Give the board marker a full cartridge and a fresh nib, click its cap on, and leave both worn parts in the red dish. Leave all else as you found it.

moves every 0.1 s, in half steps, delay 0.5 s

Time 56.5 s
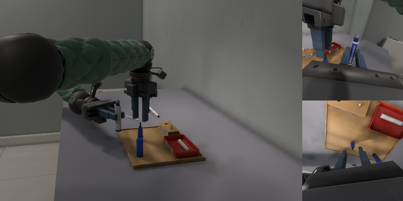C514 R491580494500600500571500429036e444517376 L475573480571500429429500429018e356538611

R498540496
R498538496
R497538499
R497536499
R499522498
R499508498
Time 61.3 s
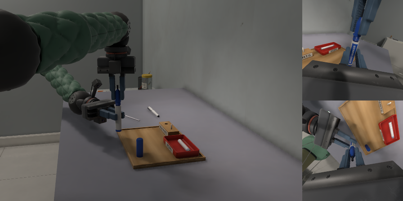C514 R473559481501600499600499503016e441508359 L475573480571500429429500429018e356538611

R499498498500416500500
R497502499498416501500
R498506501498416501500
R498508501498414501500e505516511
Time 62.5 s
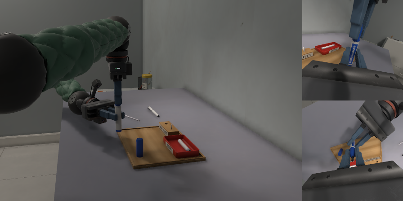C514 R474562481501600499482501598016e442516360 L475573480571500430430500429018e356537610

R497500499502612499500e500496506
R497500499504612498500
R499498498503614497500
R499500498502614499500e500492511
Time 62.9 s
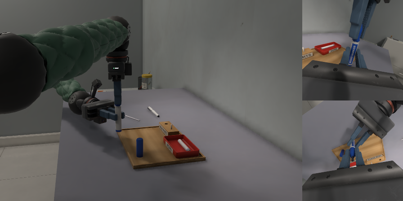C514 R474562481501600499504501600016e442516359 L475573480571500429429500429018e356538611

R499500498502614499500
R497500499503614497500
R497498499503616497500
R497500499504614498500
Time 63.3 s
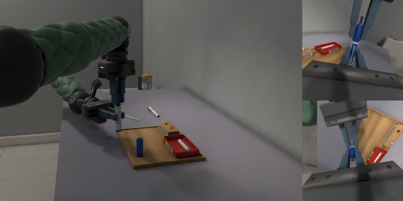C514 R473562481501600499576500565016e442513359 L475573480571500429429500429018e356538611

R499500498502614499500e500490511
R499500498501612497500
R497498499501612497500
R497500499504610498500
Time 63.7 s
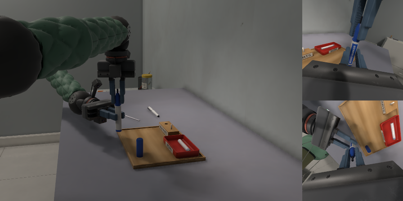C514 R473562481501600499599499487016e441510359 L475573480571500429429500429018e356538611

R497500499503612497500e499490509
R499498498501610497500
R497498499502612499500
R498500501502612499500
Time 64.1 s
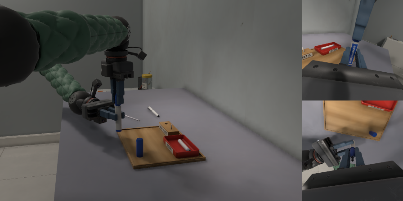C514 R473562481501600499556498417016e441507359 L475573480571500429429500429018e356538610

R497500499502612499500e499488513
R499498498501610497500
R499498498501612497500
R498498501504604498510e498488512
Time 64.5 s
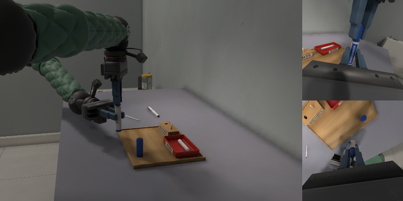C514 R473562481501600499476499403016e440503359 L475573480571500429429500429018e356538611

R498500501502568499509
R497498499499528498500
hold
R499496498502494499500
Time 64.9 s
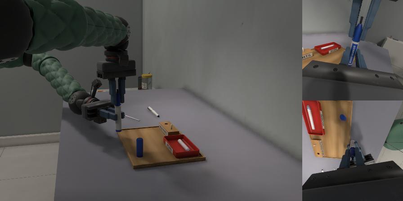C514 R473562481501600499412501453016e439499360 L475573480571500429429500429018e356538611

R499498498501458502500
R499498498498416501500
R499498498498398501500
R499496498498392501500e509528507
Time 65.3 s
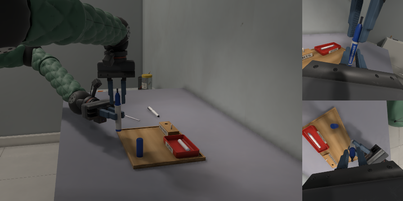C514 R473563482502600498400502492025e438495361 L475572480571500429429500429018e356538611

R497496497498392501500
R497496497498390501500
R499498498499394503500
R499498498499392503500e508526508
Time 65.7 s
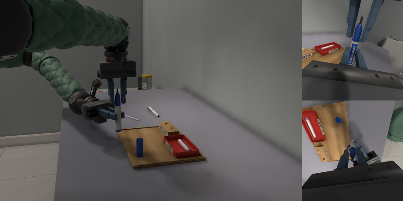C514 R473563482502600499417501444025e439499360 L475573480571500429429500429018e356538611

R499498498500392500500
R499494498500392500500
R498496496498392501500
R497498497498392501500e506522510
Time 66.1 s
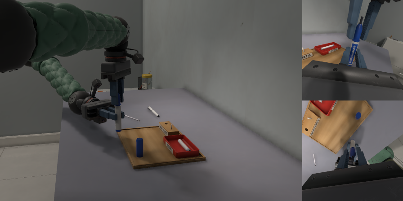C514 R473562482502600499474499403025e440502360 L475573480571500429429500429018e356538611

R497498499498392501500
R499496498498392501500
R499498498498392501500
R499498498498392501500e506522508
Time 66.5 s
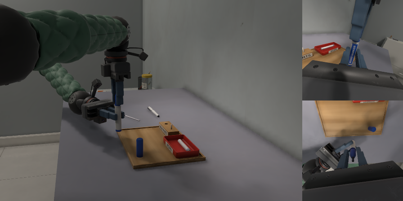C514 R473562481502600499552498415025e441506359 L475573480571500429429500429018e356538611

R497498499499390503500
R497496499499390503500
R498498496498392501500e505516511
R498498496498392501500
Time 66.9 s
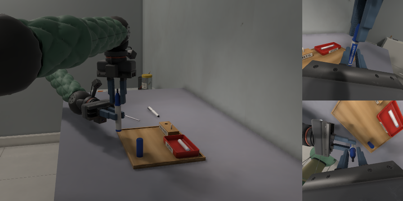C514 R473562481502600499598498479025e441510359 L475573480571500429429500429018e356538611

R497496499498394501500
R499498498498392501500
R499496498498390501500
R499496498498390501500e505516511
